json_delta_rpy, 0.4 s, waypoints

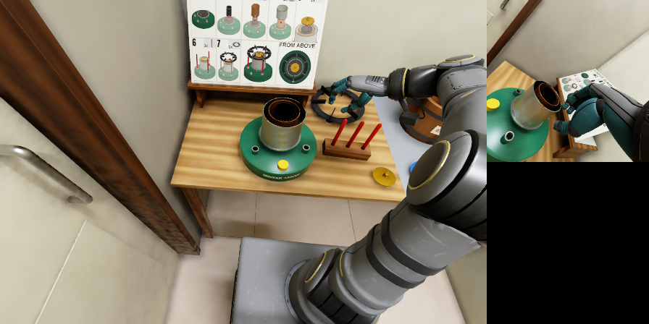R 467 -30 974, 19 31 -93, 41 84 36, 25, tips 13 21 105, 17 58 105, 3 58 105. Base. Head 6 56. Camera 10 166 1365, 55 6 -83, 10 -99 0

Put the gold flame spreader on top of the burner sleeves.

{"arm": {"position": {"x": -18.6, "y": -99.0, "z": -20.7}, "rotation": {"roll": -6.2, "pitch": 3.5, "yaw": -18.4}, "thumb": {"thumb_x": 0.1, "thumb_y": -0.3, "thumb_z": 0.0}, "index": {"index_x": -0.1, "index_y": 0.2, "index_z": 0.7}, "middle": {"middle_x": -0.3, "middle_y": -0.3, "middle_z": -0.1}}, "base": {"forward": 0.1, "left": -0.1, "turn_left": 0.0}, "head": {"pan": 0.1, "tilt": 0.0}}
